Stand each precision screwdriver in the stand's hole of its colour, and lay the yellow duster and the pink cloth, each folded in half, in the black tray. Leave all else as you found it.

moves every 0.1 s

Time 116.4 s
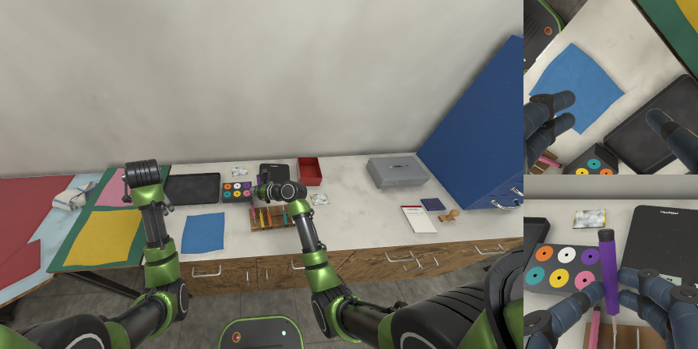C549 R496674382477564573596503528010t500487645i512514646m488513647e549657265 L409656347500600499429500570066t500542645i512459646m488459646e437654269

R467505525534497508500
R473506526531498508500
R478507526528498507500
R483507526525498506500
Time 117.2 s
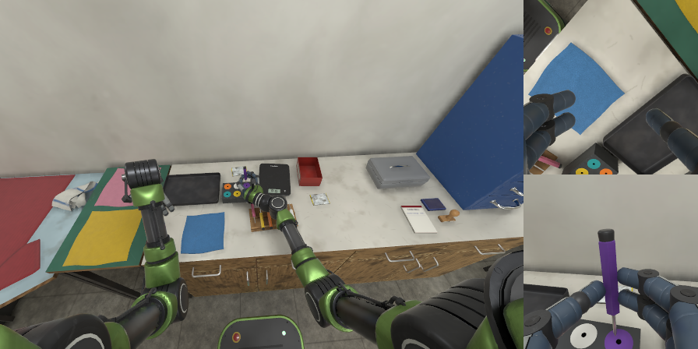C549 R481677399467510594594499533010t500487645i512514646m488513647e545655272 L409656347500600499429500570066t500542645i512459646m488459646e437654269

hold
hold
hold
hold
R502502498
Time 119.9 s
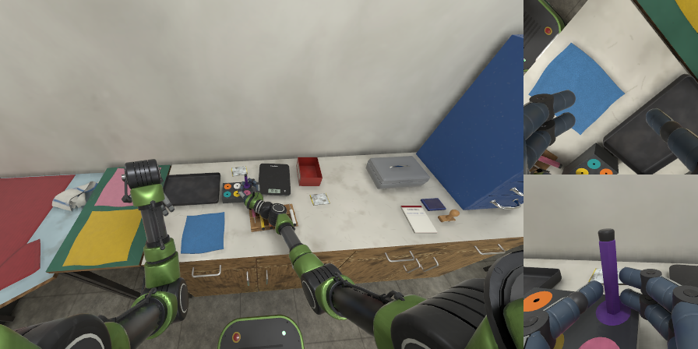C549 R482692400467509594594499533016t500483645i512517646m488516647e543653278 L409656347500600499429500570066t500542645i512459646m488459646e437654269

Rt500498500m500501500
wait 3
R503497493
R506494484
R507491479496500499500
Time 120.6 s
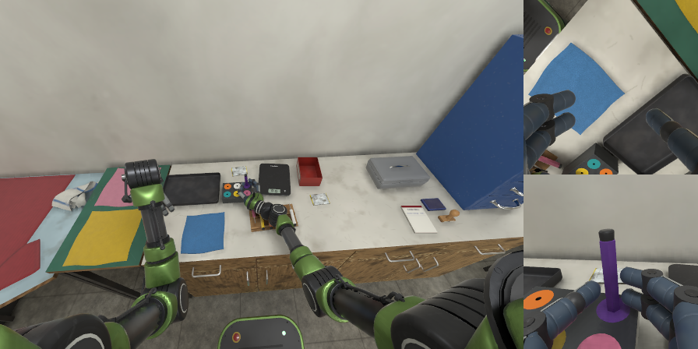C549 R482691398467509594594499533018t500482645i512517646m488517647e544654275 L409656347500600499429500570066t500542645i512459646m488459646e437654269

R507488479490500497500
R505485483484501496500
R505483486480502495500
R505481489478502494500
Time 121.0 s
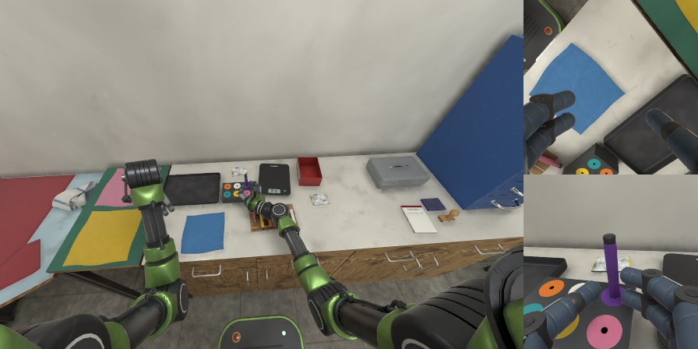C549 R484687392468525592594500533018t500482645i512517646m488517647e547657267 L409656347500600499429500570066t500542645i512459646m488459646e437654269

R505481489477502494500
R505480488475503494500
R506480484472503493500
R507481481469503492500
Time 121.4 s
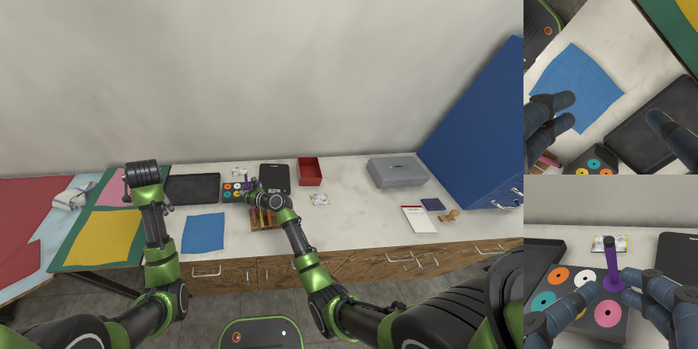C549 R485682388473551581595502531018t500482645i512517646m488517647e547657267 L409656347500600499429500570066t500542645i512459646m488459646e437654269

R508483477466503491500
R508489474464504490500
R507496473463504490500
R506505475463504490500
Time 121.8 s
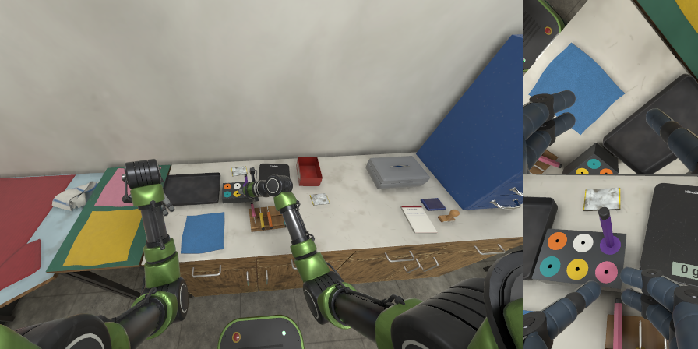C549 R488678379483582555596503526018t500482645i512517646m488517647e544654275 L409656347500600499429500570066t500542645i512459646m488459646e437654269

R505514480463503491500
R504522486464503491500
R502526492464503491500
R501527496466503491500
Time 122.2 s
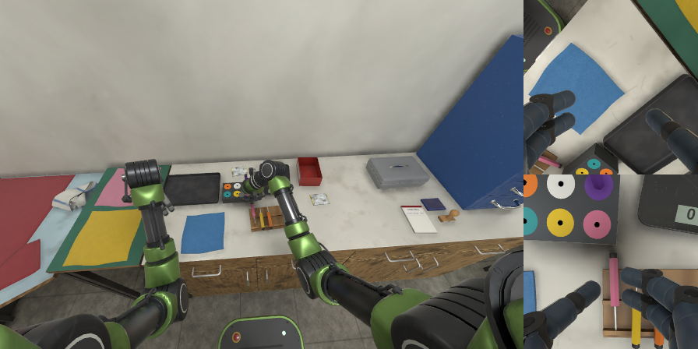C549 R489685373494598517598502521018t500482645i512517646m488517647e539648288 L409656347500600499429500570066t500542645i512459646m488459646e437654269

R500525499468502492500
R500521499474502493500
R501515499480501495500
R501509498487501497500
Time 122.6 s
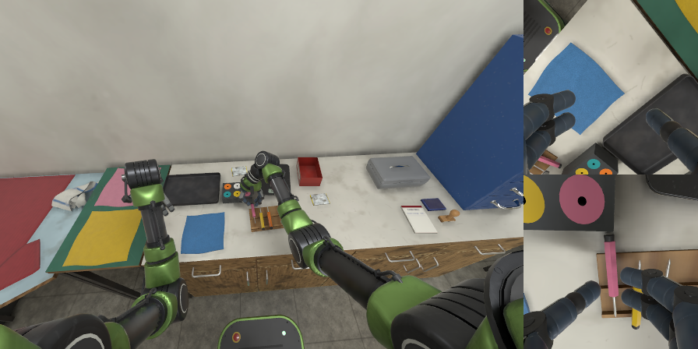C549 R489693372502599486598500519018t500482645i512517646m488517647e534637303 L409656347500600499429500570066t500542645i512459646m488459646e437654269

hold
hold
R501500499
hold
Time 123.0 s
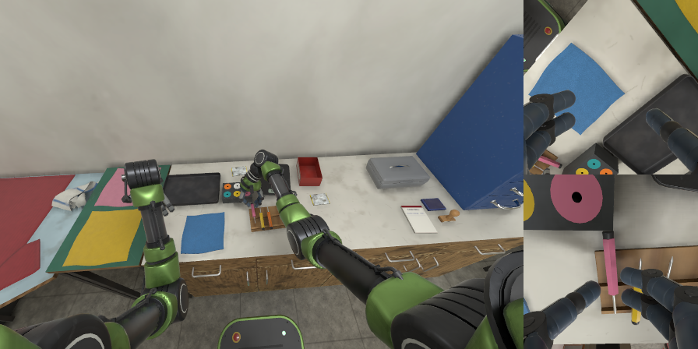C549 R489694372504597478598500518018t500482645i512517646m488517647e534634306 L409656347500600499429500570066t500542645i512459646m488459646e437654269

hold
hold
hold
R502508495
R502516491501501500500
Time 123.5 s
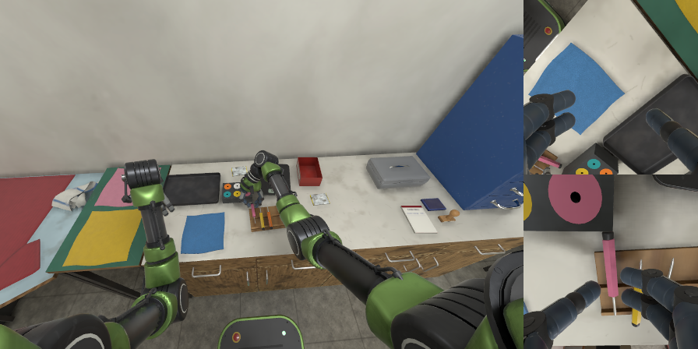C549 R490695372504598478598500518018t500482645i512517646m488517647e534634306 L409656347500600499429500570066t500542645i512459646m488459646e437654269

R503523489
R502523491
R502519493
R501513495
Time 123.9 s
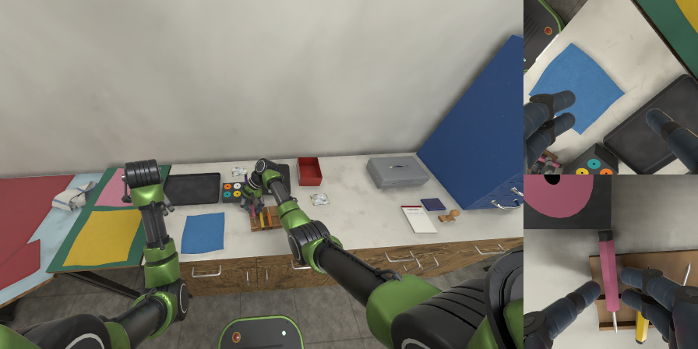C549 R490704369504598479599500517018t500482645i512517646m488517647e534637303 L409656347500600499429500570066t500542645i512459646m488459646e437654269

R501507497
hold
hold
Rt500505500i500496500m500494499
hold
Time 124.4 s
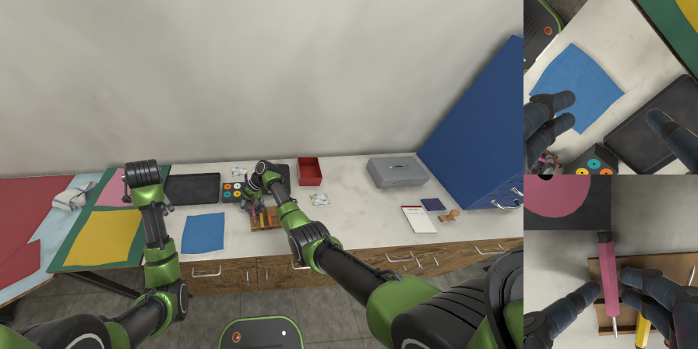C549 R490705369504598479599500517018t500482645i512517646m488517647e534637303 L409656347500600499429500570066t500542645i512459646m488459646e437654269

Rt500505500i500496501m500494500
Rt500499500i500496501m500501500
Rt500502499i500499500m500498499
Rt500506498i500498499m500495498
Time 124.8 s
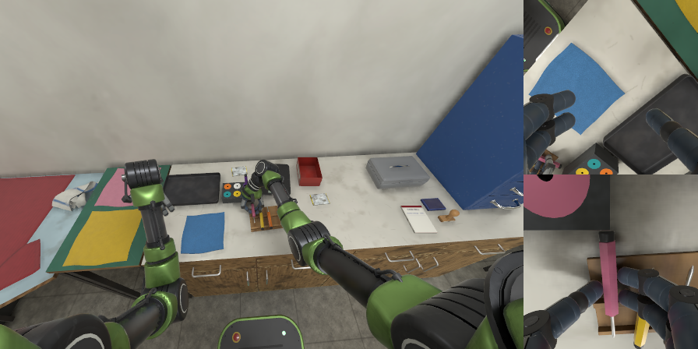C549 R490705369504598479599500517013t500484646i512515647m488514647e534637303 L409656347500600499429500570066t500542645i512459646m488459646e437654269

Rt500510496i500495497m500493497
hold
Ri500494498m500493498
hold
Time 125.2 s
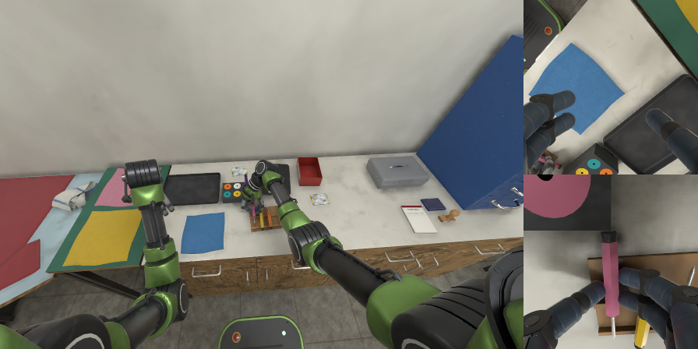C549 R490705369504598479599500517010t500487645i512515646m488513647e534637303 L409656347500600499429500570066t500542645i512459646m488459646e437654269

hold
R501490498502500500500m500492497
R501480498505499501500
R501469498511499503500
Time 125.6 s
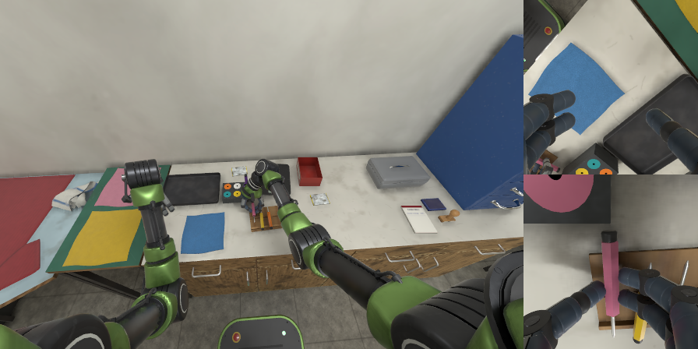C549 R490701369503598482598500518010t500487645i512515646m488513647e535638301 L409656347500600499429501570066t500542645i512459646m488459646e437654269

R501462497516498504500
R501457496521498505500
R501453496524498506500
R502447495528497507500
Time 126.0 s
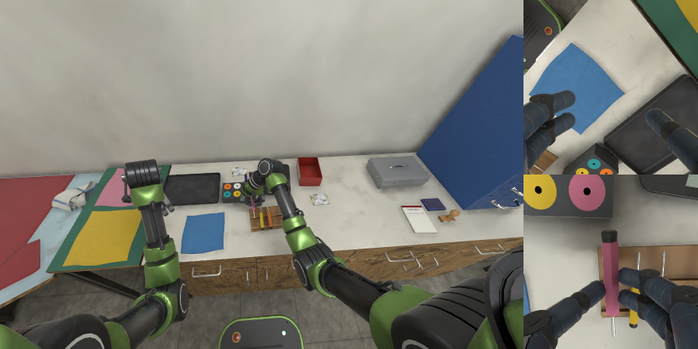C549 R490687369497600507598501520010t500487645i512515646m488513647e538647290 L409656347500600499429500570066t500542645i512459646m488459646e437654269

R502441495532497507500
R501436496535497508500
R501434497536497508500
R500433500537496509500
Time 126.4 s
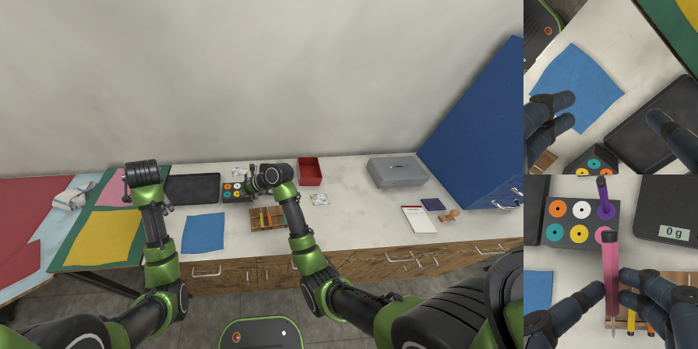C549 R490668369489591540597502524010t500487645i512515646m488513647e543653277 L409656347500600499429501570066t500542645i512459646m488459646e437654269

R498434505537496509500
R495438514538496509500
R491447523537497509500
R487471534536497508500t500507498i500493497
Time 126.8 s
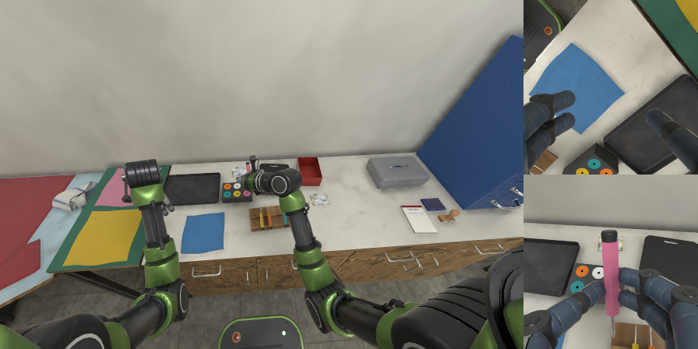C549 R487645375477560577596500529010t500487645i512515646m488513647e545656269 L409656347500600499429500570066t500542645i512459646m488459646e437654270

R484496540535497508500
R486521535532497507500
R491536524529497507500
R497544514526498507500
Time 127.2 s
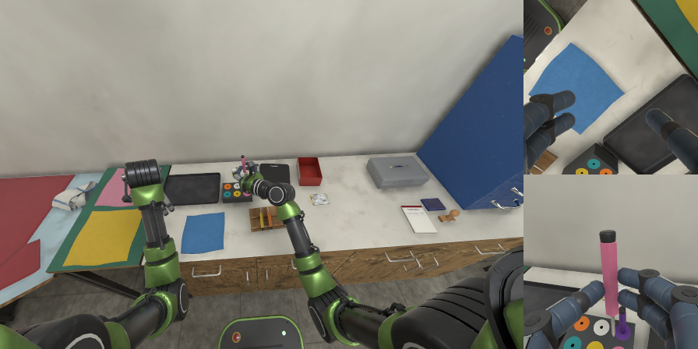C549 R482650386469526591594497533010t500486645i512514646m488513647e547657264 L409656347500600499429500570066t500542645i512459646m488459646e437654269

R500547507524498506500
R502552503517500504500
R503556501510500502500
R502552500
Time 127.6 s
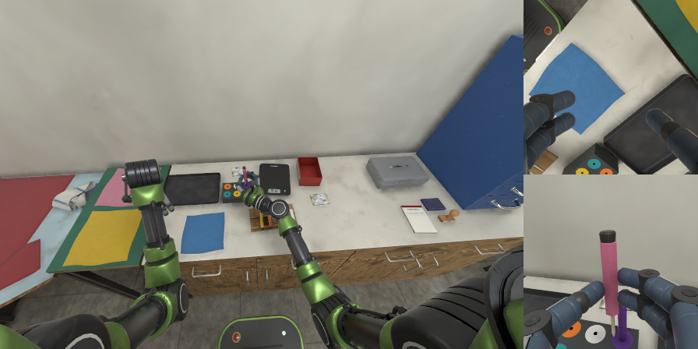C549 R482665388467508594594495533010t500486645i512514646m488513647e549658261 L409656347500600499429500570066t500542645i512459646m488459646e437654269

R501544500
R501531499
R501521499
R501511498
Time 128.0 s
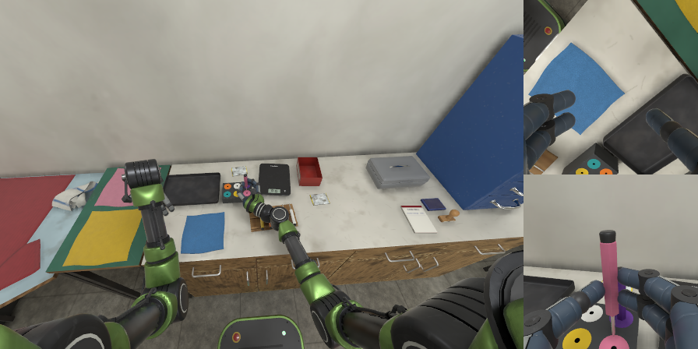C549 R483678388467507594594495533010t500486645i512514646m488513647e548658262 L409656347500600499429500570066t500542645i512459646m488459646e437654269

hold
R500501499
hold
hold
hold
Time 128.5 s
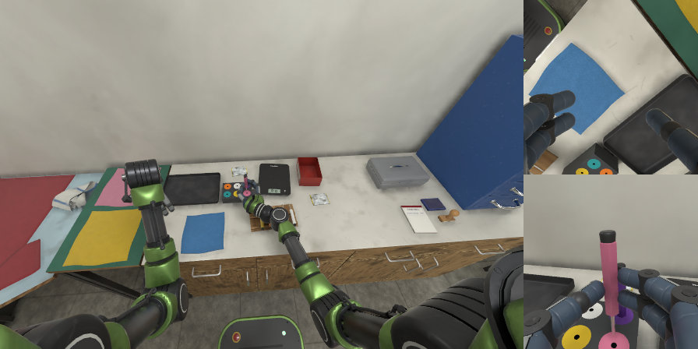C549 R482679388467507594594495533010t500486645i512514646m488513647e548658262 L409656347500600499429500570066t500542645i512459646m488459646e437654269

R501502499498500500500
R501505499497500500500
R501507499497500500500
R500509499
